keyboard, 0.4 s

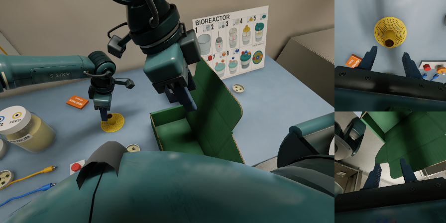R 44 225 207, 43 90 -4, 9 0 100, 44. L -235 472 352, -25 97 -4, 11 -1 -99, 59. Base. Head -18 54. Camera 1414, 0 80 59, 100 0 0

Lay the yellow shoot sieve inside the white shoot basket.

R> d57 r48 w31 L> d5 f5 w2
